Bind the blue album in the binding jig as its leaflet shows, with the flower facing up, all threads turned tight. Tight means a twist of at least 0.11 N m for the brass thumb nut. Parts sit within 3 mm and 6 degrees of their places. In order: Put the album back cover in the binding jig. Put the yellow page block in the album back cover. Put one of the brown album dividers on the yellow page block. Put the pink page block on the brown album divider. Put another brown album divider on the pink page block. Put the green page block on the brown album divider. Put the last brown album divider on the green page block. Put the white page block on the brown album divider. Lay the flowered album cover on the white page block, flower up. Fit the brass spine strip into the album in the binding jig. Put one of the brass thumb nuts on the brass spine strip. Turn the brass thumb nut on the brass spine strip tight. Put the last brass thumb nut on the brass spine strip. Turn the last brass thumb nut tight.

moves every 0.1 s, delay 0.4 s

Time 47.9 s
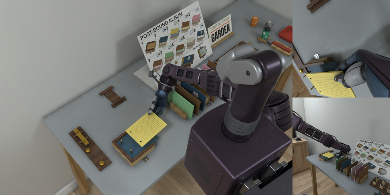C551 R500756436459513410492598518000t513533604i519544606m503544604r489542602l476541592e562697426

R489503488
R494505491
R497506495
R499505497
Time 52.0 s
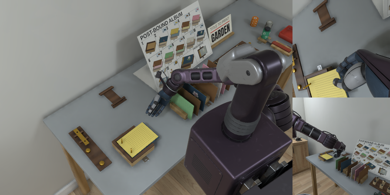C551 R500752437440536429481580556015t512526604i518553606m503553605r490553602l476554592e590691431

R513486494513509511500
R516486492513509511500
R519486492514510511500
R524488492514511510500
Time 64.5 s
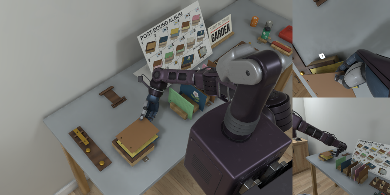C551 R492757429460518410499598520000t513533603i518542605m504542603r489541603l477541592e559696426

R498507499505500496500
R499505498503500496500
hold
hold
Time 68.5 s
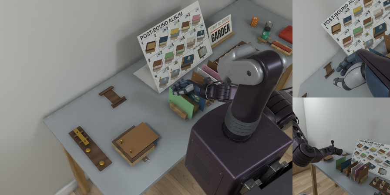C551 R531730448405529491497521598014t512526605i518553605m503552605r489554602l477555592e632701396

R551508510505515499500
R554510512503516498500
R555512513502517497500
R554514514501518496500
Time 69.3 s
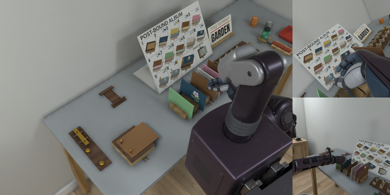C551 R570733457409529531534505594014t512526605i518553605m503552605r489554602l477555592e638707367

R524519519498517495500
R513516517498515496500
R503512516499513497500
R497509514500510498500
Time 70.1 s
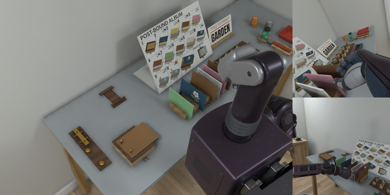C551 R595747473436540566572501570014t512526605i518553605m503552605r489554602l477555592e624719365

hold
hold
hold
R499500501
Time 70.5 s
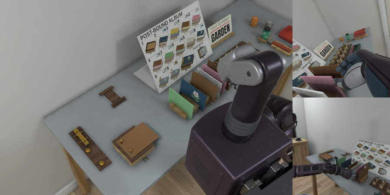C551 R595748474438540568574500567014t512526605i518553605m503552605r489554602l477555592e622721365

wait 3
R494501504
R489503509
R486505512
R487506511
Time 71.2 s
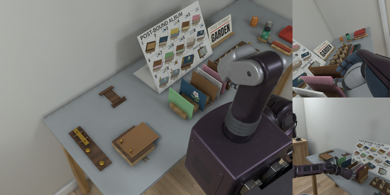C551 R594748475438540568574500567014t512526605i518553605m503552605r489554602l477555592e622721366

R488506511e490504513
R489506510e491503512
R493504506
R497501502
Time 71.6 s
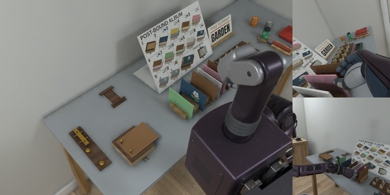C551 R590750479438540568574500567014t512526605i518553605m503552605r489554602l477555592e618723370

R499499500
Rt500506499i499496500m500496500r500494500l500494499
hold
Rt500506500i500495500m500496500r500494500l500494500
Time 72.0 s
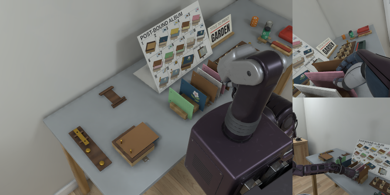C551 R587752482438540568574500567014t512526605i518553605m503552605r489554602l477555592e615724373

Rt500504500i500495500m500496500r501494499l500495500
Rt500503500i500495500m500496500r501494500l500495500
Rt501500500i500495500m500496500r500499500
Rt501502499i500497500m500501500r500499499l500497500
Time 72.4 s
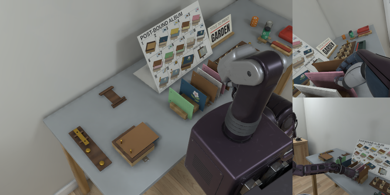C551 R587751482438540568574500567005t512532604i517549605m503548605r489548603l477549592e615724373

Rt502514495i500495498m500498499r500496498l500498500
Rt503526488i499490494m500496497
Rt504531483i499486492m501492496r501496498
Rt504529484i499485492r501494498
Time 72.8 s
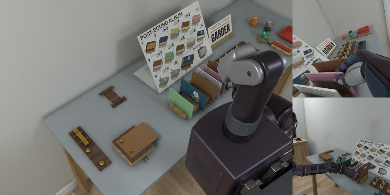C551 R587751482438540568574500567002t513531605i518545606m503546605r489546603l477544592e615724373

Rt504528485
Rt504527486i502484493m500492496
Rt504527485r501494497
Rr501493497
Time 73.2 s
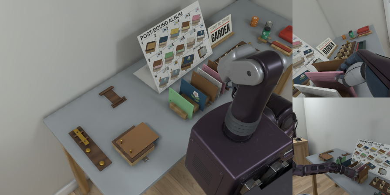C551 R587751482439540568574500567000t512535604i515546605m504546605r489546603l477543592e615724373

R499498499
R499489499
R499477500
R499465500
R499457499e525482508
R499454499500499501500t502527486i502482492r501496498e526479510
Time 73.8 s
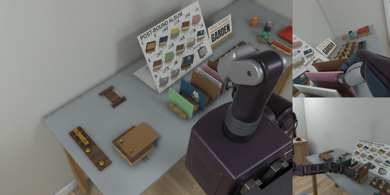C551 R587750482439541568574500567000t512535604i514545605m503546605r488545603l477543592e616723373

R498455501501498502500t501526486i502480490r501499500e523479511
R495461503502496504500e519481512
R491469505503493506500t499526486i499481491e516482513
R483473506501489506500e515479518
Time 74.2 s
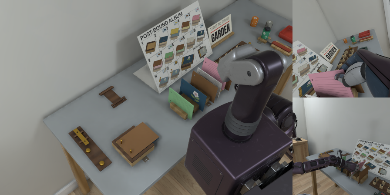C551 R587734482438540567574500567000t514536603i515547606m503544604r489540601l477543592e626717376

R473476506499486505500e514475525
R463481506496484503500e512470533
R456487505494482501500e508467538
R453492502492482499500e504465541
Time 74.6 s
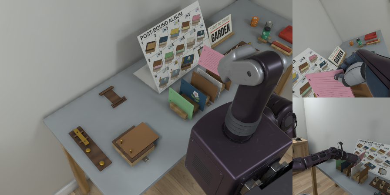C551 R584720483429534562567504574000t515535604i518547606m503544604r490542602l477543592e633709381

R453497500490483497500t498526486i498482491
R455502498489483496500
R456504497488484496500
R459506495488485496500
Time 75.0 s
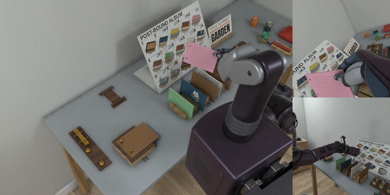C551 R566714485416536541547512587000t515535604i518547606m503544604r490542602l477543592e636696396

R459508494488485495500
R459511492487485495500t497526486m500494497
R460511491487486495500
R461512489487486495500
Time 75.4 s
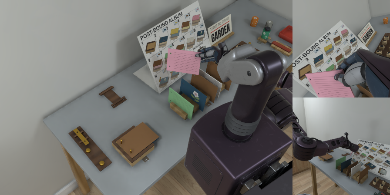C551 R548716483412545514528525593000t514535604i518546606m503544604r490542602l477543592e631688411

R463514487486486495500
R465515486486487495500
R467516485486487495500
R469517483485488495500
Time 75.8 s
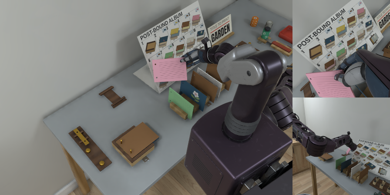C551 R532721479415551488511541591000t514535604i518546605m502545604r490543602l477543592e619690420

R471517482485489495500
R473518480485489495500
R475519478485489494500t496526486r500496498
R477520477484490494500
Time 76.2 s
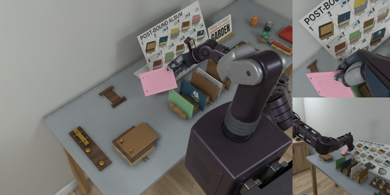C551 R518728473423551461499559581000t514535604i518546605m502545604r490543602l477543592e604694426

R480521476484490495500e467500504
R483522474484490495500e470497504
R485522472484491495500e471496504
R488522470483492495500e471498501
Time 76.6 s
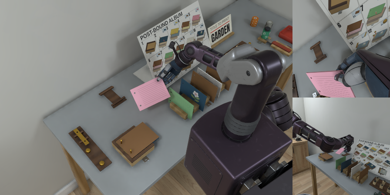C551 R508736463435545439492576565000t513535604i518546605m502545604r489543602l477543592e589696428

R490523469483492495500e469499498
R493523468484493495500e470501496
R496522468484493495500e471503494
R499518474487495496500e475504493
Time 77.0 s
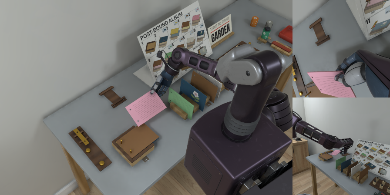C551 R502745452447532422490590543000t513534604i518546605m502545604r489543602l477543592e576695430

R499513480491496497500e479503493
R500507488495498498500e487501496
Re495500499
hold
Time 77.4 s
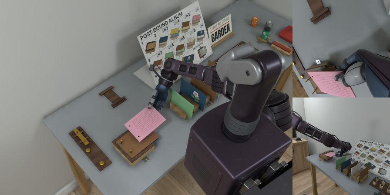C551 R500754439456516412493598521000t513534604i518546605m502545604r489543602l477543592e565696427

R500500499
hold
hold
hold
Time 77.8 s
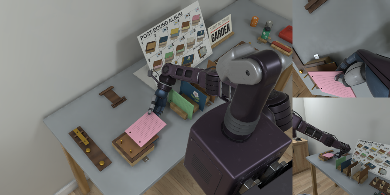C551 R500756437458513410495598517000t513534604i518546605m502545604r489543602l477543592e561696426

hold
R500499498
R501499498
R501499498
Rt496527485r501495498
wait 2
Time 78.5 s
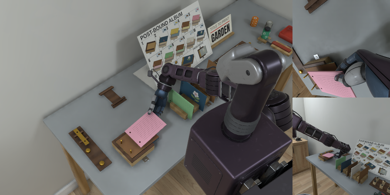C551 R500756437458513410495598517000t513534604i518546605m502545604r489543602l477543592e562697426

R493496493497500500500
R486493489494500499500r502494497e487496499
R483493486494500499500e487494500
R485496487496501499500e492496500
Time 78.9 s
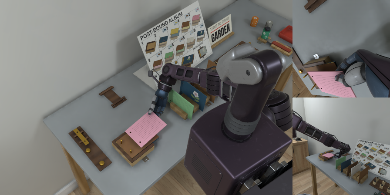C551 R501756436458513410495598517000t512534604i518546605m502545604r489543603l477543592e562697426

R487499486e495499498
R490502488
R494505491
R497506495
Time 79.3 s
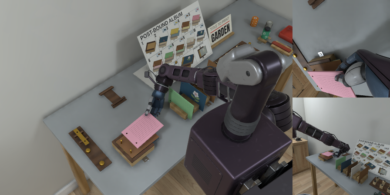C551 R495754432458507410496599510000t512534604i518546605m502545604r490543602l477543592e558695426

R498505497
R499504497
R499503496
R499502496
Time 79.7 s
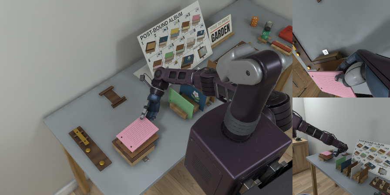C551 R492755429457506410496600509000t512534604i518546605m502545604r490543602l477543592e556696425

R499502497
R500503499501500499500
R499503499503500497500
R499502499504500496500
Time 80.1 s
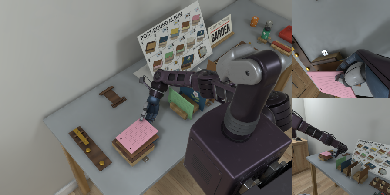C551 R492757428457506410496600509000t512534604i518546605m502545604r490543602l477543592e555697424

hold
R500500498501500499500
hold
hold
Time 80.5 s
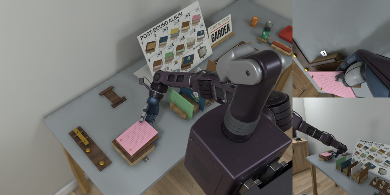C551 R491758428457510410499599511000t512534604i518545605m502545604r490543602l477543592e555697424

R500499499t497520490i498487494m501495498r500496498
R500498499t499507497i499495498m501498499r500499499
R502499501t500499500i501501500m500501500r500501500l500501500
R504501503t500497500i501503500m499503500r500504500l500504500
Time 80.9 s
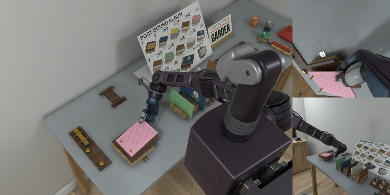C551 R491758427458512410500599513000t512534604i518546605m502545604r490543602l477543592e555697424

R508503506501500500500t500496500i501505500m499505500r501505500l499505500
R511504509503499500500t500494500i500507500m500507500r500509500l500509500
R516503512507499501500i500505500r500505500
R518500513510499502500m500503500r499505500l500507500
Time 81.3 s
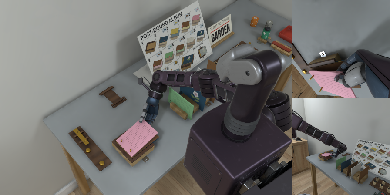C551 R492758428458512410500599513001t512532604i518547605m503546605r490544602l477543592e555697424

R516494511513500504500m501501500
R512489507515502507500i500499500l500502500
R508485503515504510500e546486513
R506484502515504511500
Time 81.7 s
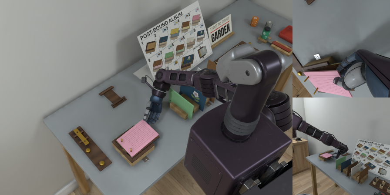C551 R497760433458517411499598519014t512527604i518554605m502553605r490552602l477552592e562696427

R506484501515505511500
R506484501515505512500
R507484501514505512500
R508485501514505511500
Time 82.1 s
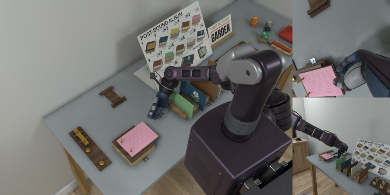C551 R502756436453530417490591539014t512526604i518553605m503553605r489554602l477555592e580690432

R510485501514505511500
R510485501515506511500
R512485501515506511500
R512485500515506511500
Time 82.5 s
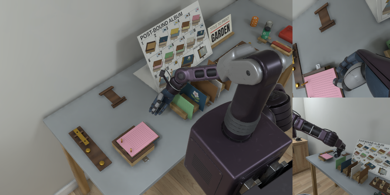C551 R504750437442539429480578559014t512526604i518553605m503553605r489554602l477555592e594686432

R514486500514506511500
R515486500514506511500
R517487500514507511500
R519488501515507511500
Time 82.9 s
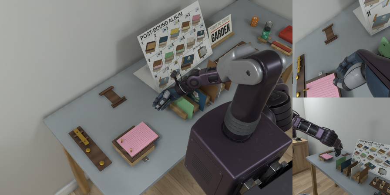C551 R509744439430543443474560576014t512526604i518553605m503553605r489554602l477555592e606683430

R522489502515508511500
R525489502514509511500
R530490502514510510500
R533492503514511510500
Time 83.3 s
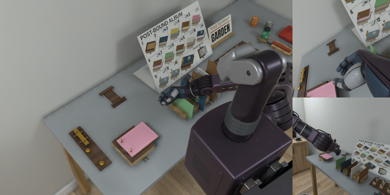C551 R515738440419541458474539589014t512526604i518553605m503553605r489554602l477555592e619689420

R539494504512513510500
R545496504510514509500
R551500505509516507500
R554503506507517505500
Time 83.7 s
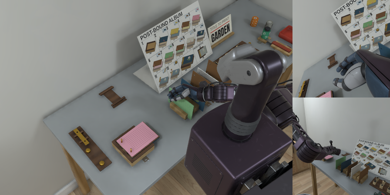C551 R526733441409535477482516597014t512526604i518553605m503553605r489554602l477555592e631699401

R551506506503517503500
R545508506500516501500
R538510507499515500500
R532510507498514499500
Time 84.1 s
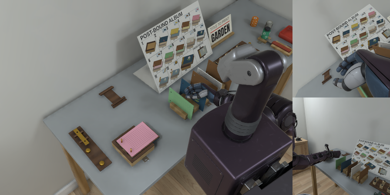C551 R545731443403526500500501600014t512526604i518553605m503553605r489554602l477555592e637706376

R531512508497515498500
R532513509496517497500
R529515511495518497500
R524515512495519496500
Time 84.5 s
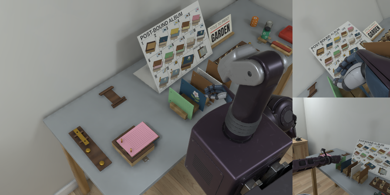C551 R563733446405525520520500598014t512526604i518553605m503553605r489554602l477555592e637707362

R517514514496519495500e481518491
R511513515497519494500e475521494
R505512515499518494500e468525496
R501511514499517494500
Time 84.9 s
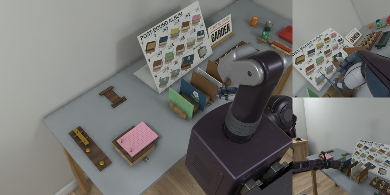C551 R577740452415531542546505589014t512526604i518553605m503553605r489554602l477555592e633711354

R498509512500514495500
R497506509500510497500
R497503505500506498500
R498501502
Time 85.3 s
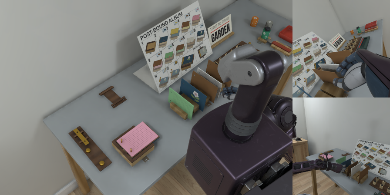C551 R581744458429538559565503576014t512526604i518553605m503553605r489554602l477555592e621721353

hold
hold
hold
hold
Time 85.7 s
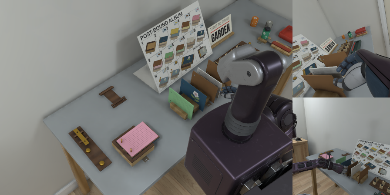C551 R581747461439541568574500567014t512526604i518553605m503553605r489554602l477555592e613725353

hold
R498500501
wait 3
R495501505499500501500
R491503510499500502500
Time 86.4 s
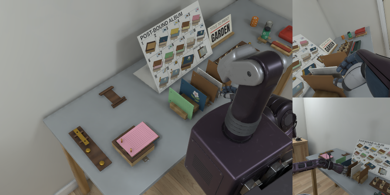C551 R581747461439541568574500567014t512526604i518553605m503553605r489554602l477555592e612726353

R488505513499500502500
R488506513
R488507511
R489506510
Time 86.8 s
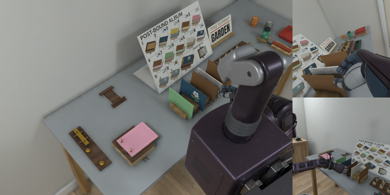C551 R579747463438540567574502567014t512526604i518553605m503553605r489554602l477555592e611726355

R493503506
R497501502
hold
Rt500505500i500495500m500496500r500495500l500495500
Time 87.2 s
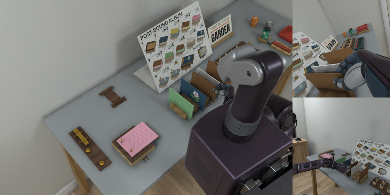C551 R574750468438540567574503567014t512526604i518553605m503553605r489554602l477555592e606729360

hold
Ri500495500r500495500l500495500
Rt500504500i500495500m500496500r500494500l500495500
Rt500504500i500495500m500496500r500495500l500495500
Rt500504500i500494500m500496501r500494500l500495500
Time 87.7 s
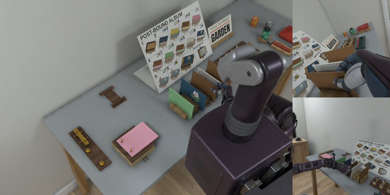C551 R574750469438540567574503567011t512528604i518551605m503551605r489551602l477553592e606729361

Rm500496500
Rt500502499i500498499m500499500r500499499l501497500
Rt501513495i499494497m500498498r501497499l501496500
Rt503525488i498488494m501496497r501496498
